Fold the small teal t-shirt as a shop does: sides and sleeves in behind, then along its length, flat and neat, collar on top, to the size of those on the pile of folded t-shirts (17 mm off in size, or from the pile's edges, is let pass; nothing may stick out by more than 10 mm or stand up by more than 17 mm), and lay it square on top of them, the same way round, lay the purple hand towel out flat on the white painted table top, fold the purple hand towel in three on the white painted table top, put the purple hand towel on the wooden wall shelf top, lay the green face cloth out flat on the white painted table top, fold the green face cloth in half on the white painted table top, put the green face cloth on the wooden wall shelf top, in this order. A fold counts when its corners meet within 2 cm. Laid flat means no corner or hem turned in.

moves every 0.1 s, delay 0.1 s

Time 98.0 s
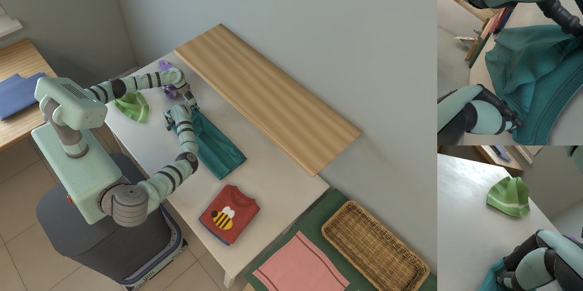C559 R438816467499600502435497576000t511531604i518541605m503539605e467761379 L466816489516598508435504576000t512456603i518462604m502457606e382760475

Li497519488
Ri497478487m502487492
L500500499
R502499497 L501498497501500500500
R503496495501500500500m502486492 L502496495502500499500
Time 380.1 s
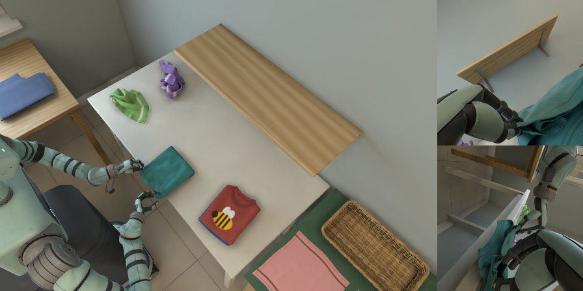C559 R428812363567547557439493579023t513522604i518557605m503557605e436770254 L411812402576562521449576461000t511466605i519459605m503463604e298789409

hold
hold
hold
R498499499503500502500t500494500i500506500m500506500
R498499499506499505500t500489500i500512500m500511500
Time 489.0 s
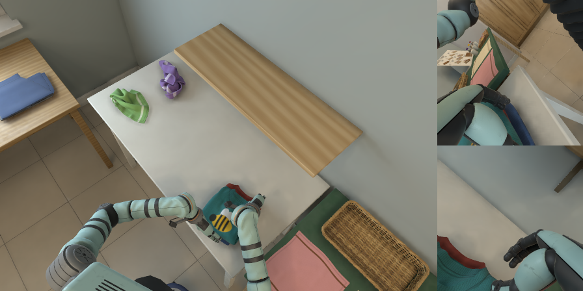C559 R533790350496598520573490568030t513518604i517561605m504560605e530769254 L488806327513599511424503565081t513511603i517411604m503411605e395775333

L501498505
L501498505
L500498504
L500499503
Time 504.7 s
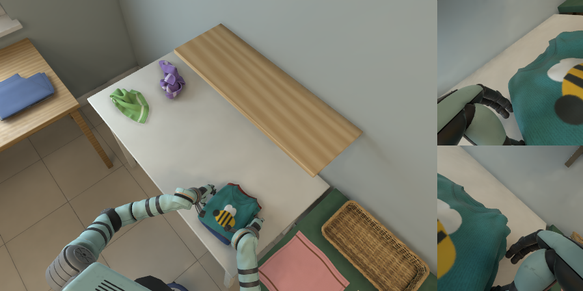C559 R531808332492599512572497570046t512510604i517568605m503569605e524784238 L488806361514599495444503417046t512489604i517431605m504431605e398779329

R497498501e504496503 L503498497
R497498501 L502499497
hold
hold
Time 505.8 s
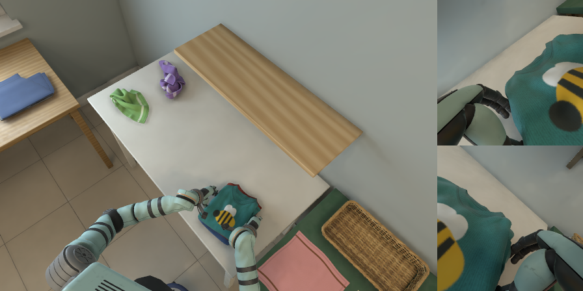C559 R530807333493599512571497570046t512510604i517568605m503569605e525783239 L490806360514599495445503417047t513490604i517431605m504431605e399779328

R498496501 L502498497
hold
hold
L500498499
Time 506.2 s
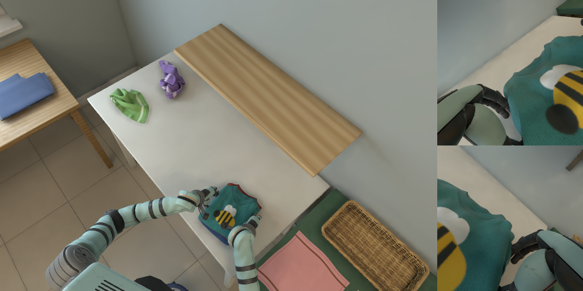C559 R529807333493599512571497570046t512510604i517568605m503569605e525783239 L491806359514599495445503417047t513490604i517431605m504431605e400779328

Rt501499500
R499499499
Rt502499500
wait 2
R502498497 L497498501
R504499496 L495498503
R505499494 L493499505
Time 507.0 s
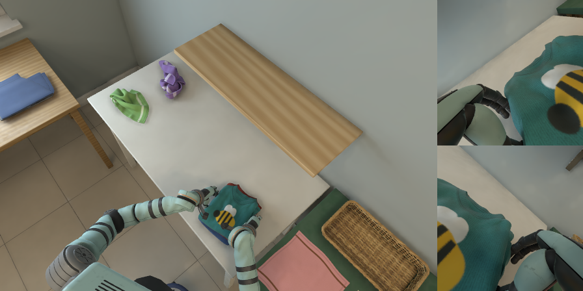C559 R530807333493599512571497570046t514510604i517568605m503569605e525783239 L490806360514599495445503417047t513490604i517431605m504431605e399779328

R506499492t499500500 L492499505
R505498492 L492498502
R504498493 L493498499
R501498492 L494499497501500500500
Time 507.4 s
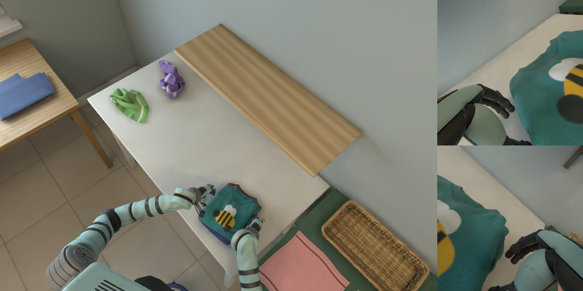C559 R532807330493599512572497570046t513510604i517568605m503569605e527783236 L487806361514599495445503417047t513490604i517431605m504431605e396779329

R498498491 L494498495
R496498489 L493498494
R493498488 L492498493
R491497488 L491497492
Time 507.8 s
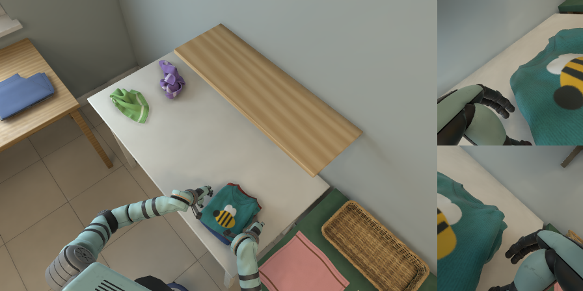C559 R530806325493599512571496570046t513510604i517568605m503569605e527785232 L484805359514599496445504417047t513490604i517431605m504431605e393780327

R491497489 L491498492
R492498491 L493499494
R493498493 L495498496
R496498496 L497498497
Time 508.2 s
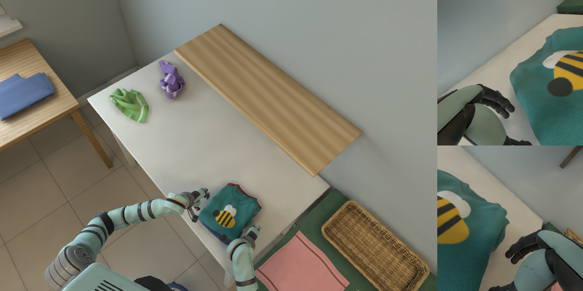C559 R527806322493599512572496570046t513510604i517568605m503569605e527786229 L481805357514599496445504417047t513490604i517431605m504431605e390780326

hold
hold
R500499500t500498500i500503500m500503500 L501499499t500503500i500498500m500497500
R500499501t500492500i500509500m500508500 L502499500t500508500i500492500m500492500
R500498502t500491500i500510500m500509500 L504499500t500509500i500491500m500490500
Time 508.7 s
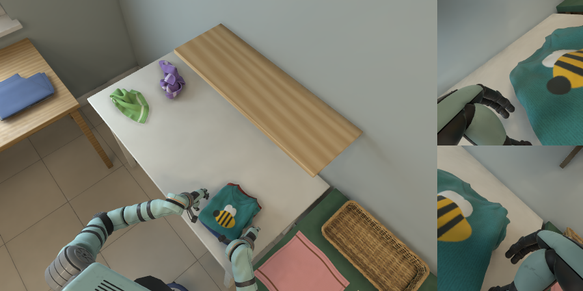C559 R527806322493599512572497570049t513509604i517570605m503570605e527786230 L481805356514599496445504417049t513491604i517430605m503430605e390780326

R500498503m500507500 L505499500t500507500
R499499503t500496500 L504499500
R498499503 L504499500499500500500m500499500
R497498503 L504498499
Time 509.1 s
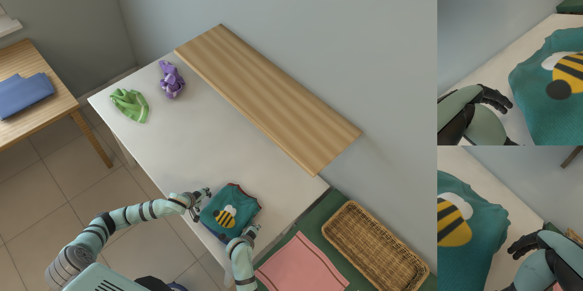C559 R527806323493599512572497570065t513501604i518578605m503578605e527785231 L483806357514599495445504417065t513499604i517422605m503421605e392780326

R496498503 L504498498
R496498503 L504498497
R496498503 L504498496
R495499503 L503499496
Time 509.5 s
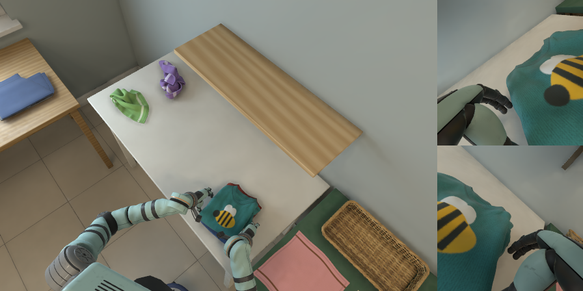C559 R525806325493599512572497570066t513500604i518578605m503578605e526785233 L485805356514599494445503417066t513500604i517422605m503421605e394781326

R495499502 L503499496
R496498501 L503498496
R497498501
hold
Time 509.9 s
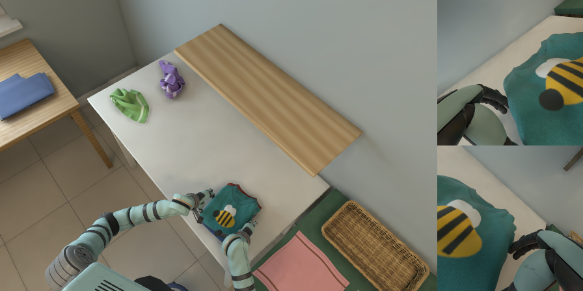C559 R523806326493599512572497570066t513500604i517578605m503578605e525785234 L486805355514599495445503417066t513500604i517422605m503421605e396781326

L500499499
hold
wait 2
R502498498 L498498500
R504498496 L496498502501500500500
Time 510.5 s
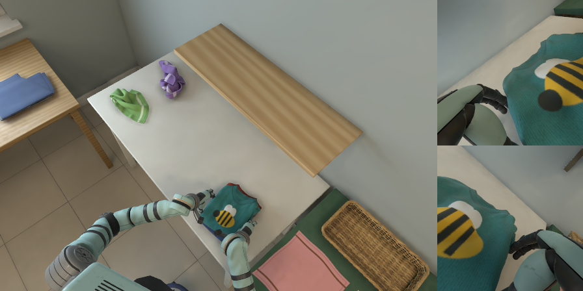C559 R523806326493599512572497570066t513500604i517578605m503578605e525785234 L486806355514599494445503417066t513500604i517422605m503421605e395781326

R506498494 L494498503
R507498492 L492497504
R506496491 L492496503
R504495492501500500500 L493495502
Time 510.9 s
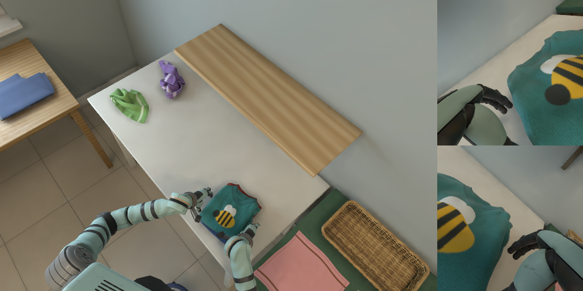C559 R526805324493599512571496570066t513500604i517578605m503578605e527785232 L483805357514599495445504417066t513500604i517422605m503421605e393780326

R503494493 L494494502
R502494495 L496494501
R501496497 L498496499
L499498499
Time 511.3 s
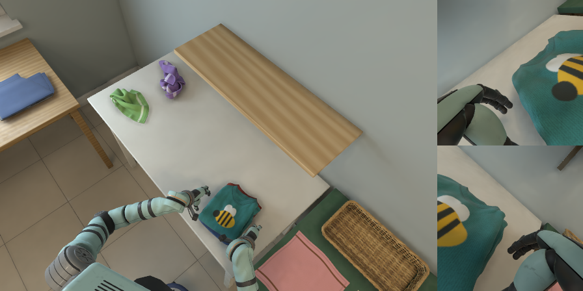C559 R527803322493599513571496570066t513500604i517578605m503578605e528785230 L481803358514599495445504417066t513500604i517422605m503421605e391780327

hold
hold
R500491498499501499500t500503500i500497500m500497500 L498491499500501501500t500496500i500504500m500503500
R499484497498502499500t500506500i500495500m500495500 L497483499500502501500t500494500i500506500m500505500
R497477496498503499500i500495500 L496476498500503500500t500494500i500506500m500505500
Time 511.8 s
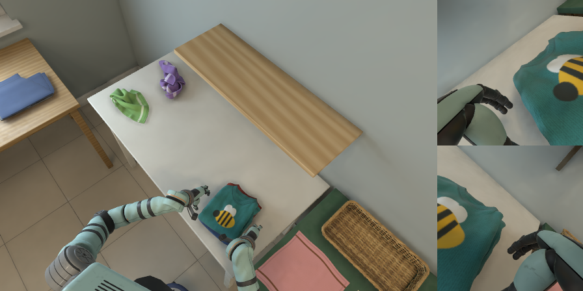C559 R527800321494599512573496569061t513502604i517576605m503576605e530783231 L481800358513599495443503418060t513497604i517425605m503424605e391779328

R495471495497504498500t500505500i500495500m500495500 L494472496500505500500t500495500i500504500m500505500
R490470495496504499500i500498500m500499500 L494471491500506502500m500501500
R487472495496505500500t500509500i500495500m500497500 L495472488500507504500t500491500i500506500m500503500
R487477496496504501500t500502500i500499500m500499500 L497477488500506503500t500498500i500502500m500501500
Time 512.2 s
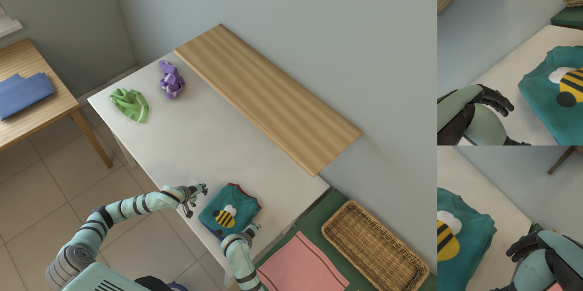C559 R524788319496600508577498564051t513508604i517571605m503572605e537775239 L478788355510599494436502423050t513491604i517430605m504427605e391775332

R488484498497503501500t500507500i500494500m500496500 L498484489499505502500t500501500i500499500m500502500
R493491499t500497500i500501500m500499500 L499491493
L499496497
Rt500496500 Lt500501500
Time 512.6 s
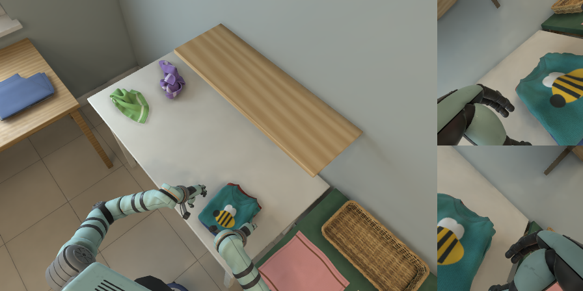C559 R520785319496600505579500562048t513510605i517570605m503570605e539770243 L477784352508599493433500426050t513492604i517429605m504429605e391773334

hold
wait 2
Lt513493501i501492500m500497501
Lt535476495i502476495m500484501
Lt545456482i503464487m500463496
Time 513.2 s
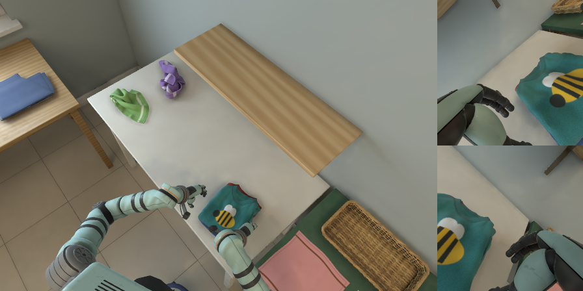C559 R520785319496600505579500562050t513508604i517571605m503570605e539770243 L477784352508599493433500426051t520489605i518425605m504428606e391773334

Lt533442467i504463480m500450483
Lt499439461i503477485m500460481
Lt487459472i502489491
Lt485479486i501493493m500493493
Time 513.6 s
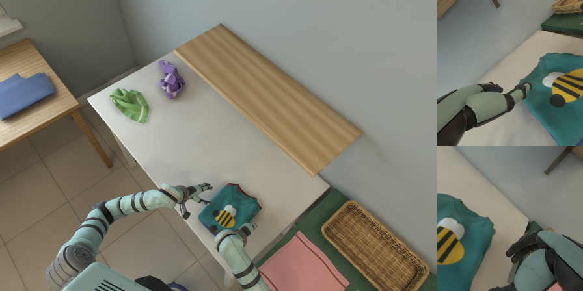C559 R520785319496600505579500562050t513508604i517571605m503570605e539770243 L477784352508599493433500426032t559425570i522386587m503376591e391773334

Lt493494496m500497497
R500498498 L500498499501501500500t497498500
R500496497 L500499499502503499500
R501495497501500499500 L501499499502507498500m500499499
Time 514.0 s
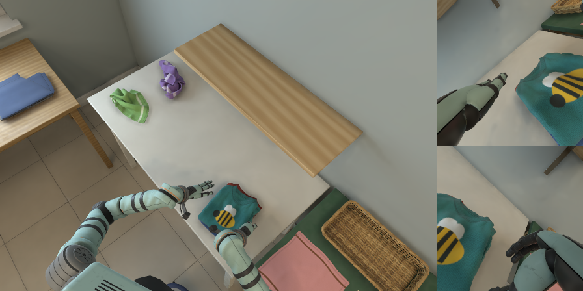C559 R521784319496600505579500562050t513508604i517571605m503570605e540770243 L478784352508600494432501427025t547413563i522380582m503371586e391773334

R501493496 L501500498503511497500t499500500m501500500
R502491494501501499500 L501501498504514497500
R503490493501501498500 L503502497505516496500m500501500
R503490494501501498500 L504503496505517495500
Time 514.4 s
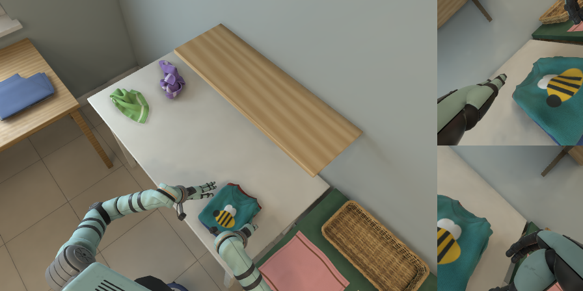C559 R521782317497600507579498561050t513508604i517571605m503570605e542768242 L478785352511599497420507440025t546413563i522380582m504371586e387774333

R503490494501501499500e511489499 L504503495505517495500
R504490493501501499500e512488499 L505503495505517495500
R504490492501501499500e509491498 L505503494505517495500
R504490493501501499500 L506503494505517495500
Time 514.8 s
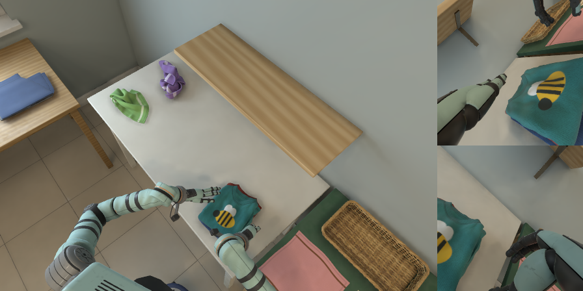C559 R523778315500600508580495560050t513508604i517571605m503570605e547763241 L481787350518598501408517464025t546413563i522380582m504372585e383774332

R504490493501501499500 L506504494505517496500
R504491493501501498500 L506505494504517496500
R505491493 L506505494502517494500
R505492493501501498500e508491496 L507504493500517493500
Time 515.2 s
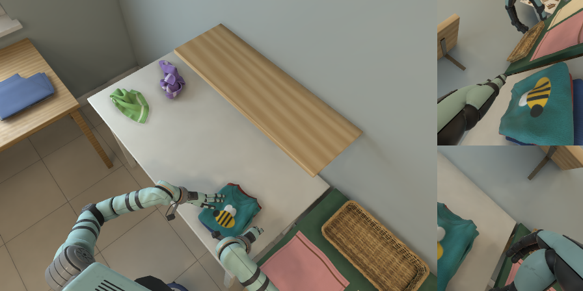C559 R525774312502599510581492559050t513508604i517571605m503570605e550760240 L484790348525597502404525491025t546413563i522380582m503372585e382773332

R505492493502501498500e510489495 L509504491499517493500e507503498
R506492492502501498500e509490495 L512505489498517493500
R506492492501501498500 L513506488498517492500
R507492492501501498500 L513507488498517492500
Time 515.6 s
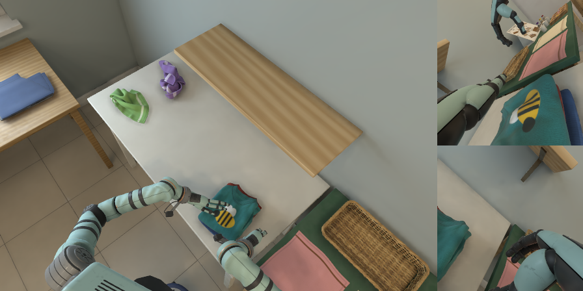C559 R528771309505599513581488557050t513508604i517571605m503570605e554755238 L489793344535593492408536515025t546413563i522380582m503372585e385775331

R507492492502501497500 L513508488498517493500
R506492492 L512509487498517493500
R505492492501501498500 L511510488499517493500
R505491492501501497500 L510513489499516493500
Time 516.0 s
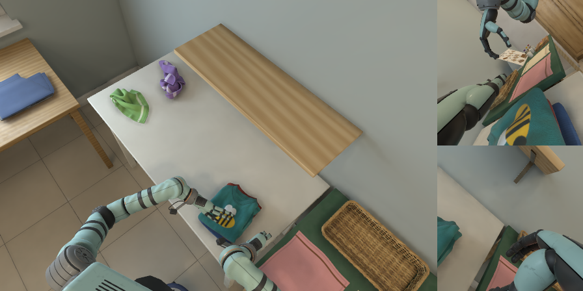C559 R531768306509599515581484556050t513508604i517571605m503570605e557753235 L495797338542588479419547537025t546413563i522380582m503372585e394778330

R505491493502500497500 L508519491498513495500
R504492494502500498500 L506524492498509497500
R503493494501500498500 L504523493499506498500
R502494495 L502518495500504499500
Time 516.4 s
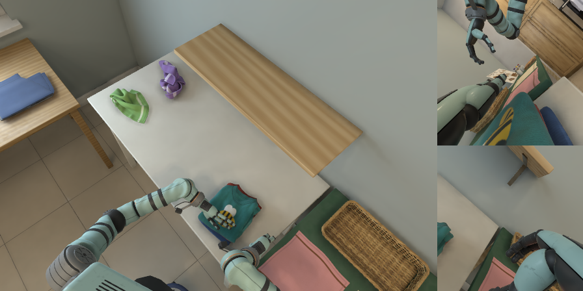C559 R534765304512598517581480555050t513508604i517571605m503570605e559750233 L499806334543585469431553549025t546413563i522380582m503372585e402780327

L501510498
L500502499500500500500
hold
hold
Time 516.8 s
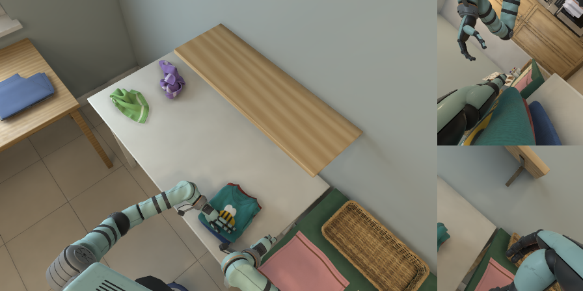C559 R534764303513598517581479555050t513508604i517571605m503570605e559750232 L499810334543584468433554550025t546413563i522380582m503372585e403781326

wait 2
L499499499
L499501500
L500502500
L500503499
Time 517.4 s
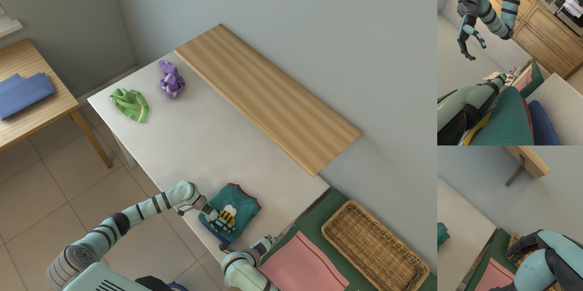C559 R534764303513598517581479555050t513508604i517571605m503570605e559750232 L499811334543584468432554550025t546413563i522380582m503372585e403781326

L499504499
L499504499
L500504499
L500504500
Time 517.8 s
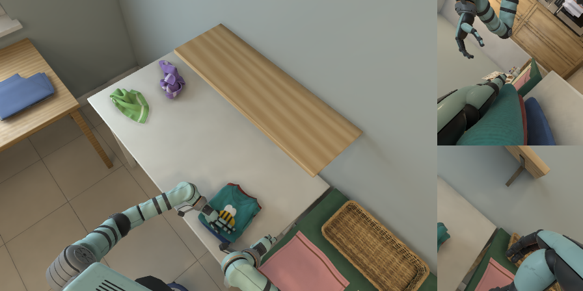C559 R534764303513598517581479555050t513508604i517571605m503570605e559750232 L499814334543584468432554550025t546413563i522380582m503372585e404781325

L499504500
L499504499
L500504499
L500503499
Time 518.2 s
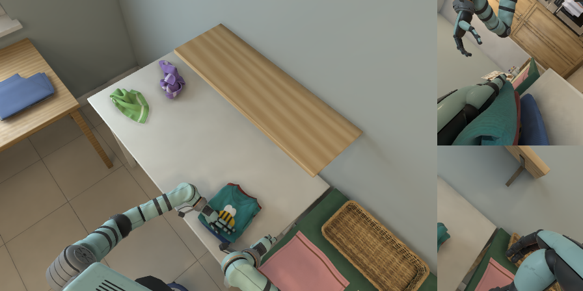C559 R534764303513598517581479555050t513508604i517571605m503570605e559750232 L499816334543584468432554550025t546413563i522380582m503372585e405782324

L499502499
L499501500
L499500500
hold
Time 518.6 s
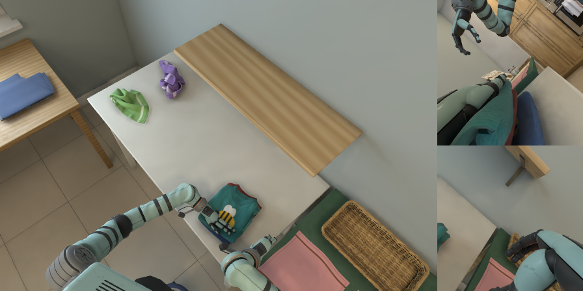C559 R534764303513598517581479555050t513508604i517571605m503570605e559750232 L499817334543584468432554550025t547413562i522380581m503372585e405782324

Lt501499499
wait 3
L500500499
L499501499t499500501
L499502499500501500500
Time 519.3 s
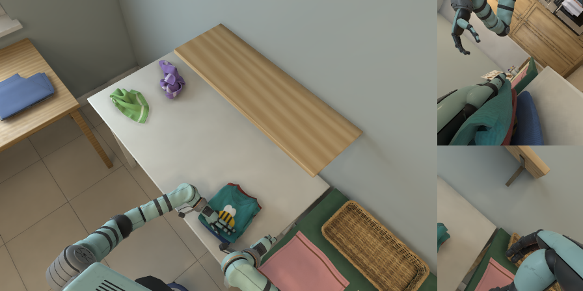C559 R534764303513598517581479555050t513508604i517571605m503570605e559750232 L499818334543584468432554550024t547412562i522380581m503371585e405782324

L499503499
L500502499t500501500
L500501499t501501500
Lt500500501
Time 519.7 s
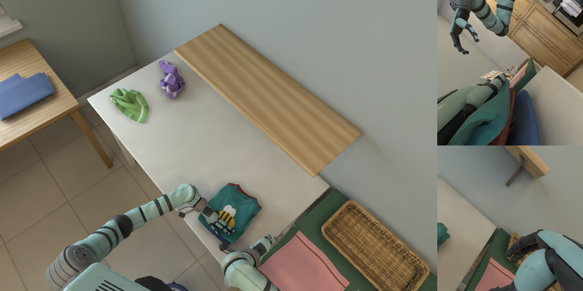C559 R534764303513598517581479555050t513508604i517571605m503570605e559750232 L499818334543584468433554551025t546413562i522380581m503371585e406782324

hold
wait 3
Lt500500499
Lm500500501
hold
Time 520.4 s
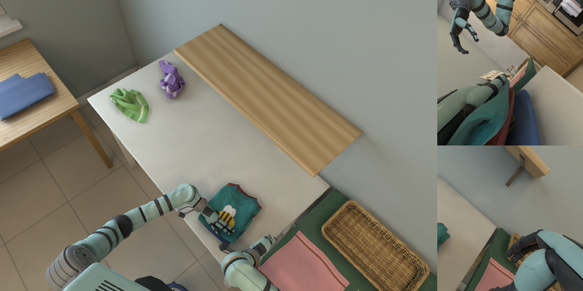C559 R534764303513598517581479555050t513508604i517571605m503570605e559750232 L499819334543585468433553551025t546413563i522380581m503371585e406782324

hold
hold
hold
hold
L499497499
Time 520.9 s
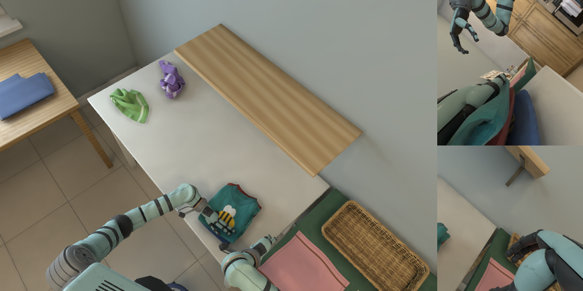C559 R534764303513598517581479555050t513508604i517571605m503570605e559750232 L499819334543585468432553551025t546413562i522380581m503371586e406782324

L499494499
L499490499
L499486499500499499500
R499498499 L498485499
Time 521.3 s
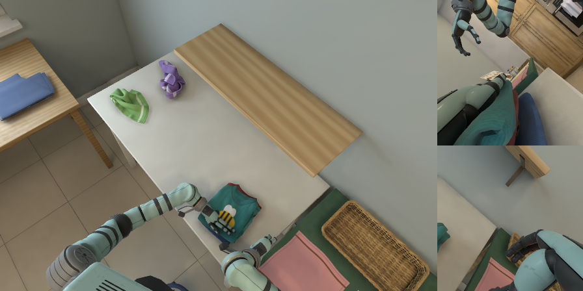C559 R534764303513598517581479555050t513508604i517571605m503570605e559750232 L499815334543584468432554551025t546413562i522380581m503371586e404782325

L497485500
L496486501500498500500
L494487503
L491489504501498501500
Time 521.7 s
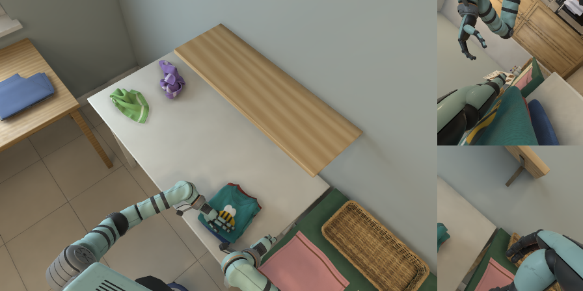C559 R534764303513598517581479555050t513508604i517571605m503570605e559750232 L497809335544585469431553549025t546413562i522380581m503371586e401781326

L489490505501498501500
L490492505501498501500
L493495503
L496497501
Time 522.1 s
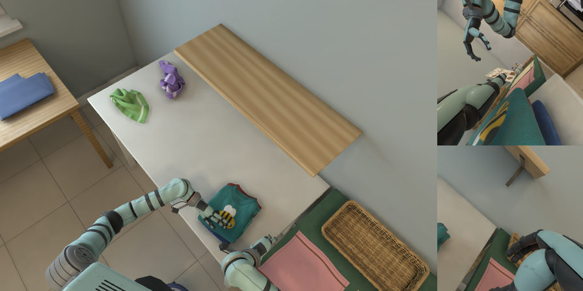C559 R534764303513598517581479555050t513508604i517571605m503570605e559750232 L493806337543586472429551548025t546413562i522380581m503371586e396780328

hold
hold
hold
L497495501500496502500
L493492503501493503500
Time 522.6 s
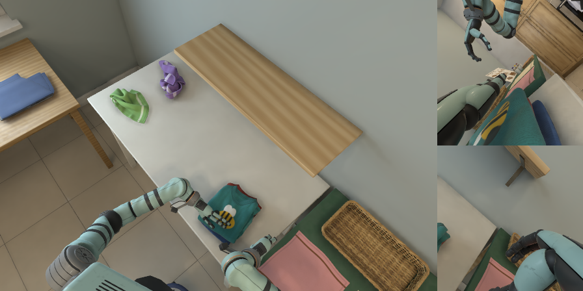C559 R534764303513598517581479555050t513508604i517571605m503570605e559750232 L493806337543586472428551547025t546413562i522380581m503371586e395780328

L490489505502490504500
L488487507502487506500
L486486508502485506500
L487486509502484506500
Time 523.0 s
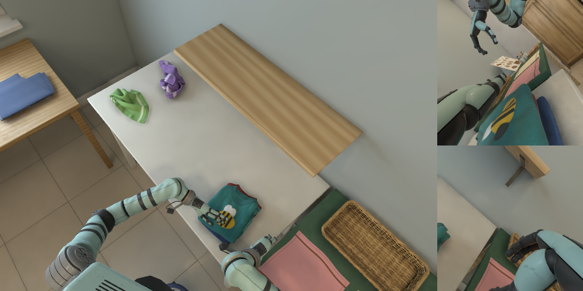C559 R534764303513598517581479555050t513508604i517571605m503570605e559750232 L488802341540590482417544535025t547413562i522380581m503371586e386778329

L488486508502484507500
L489487507502485507500
L490488507502485506500
L491489507501484506500
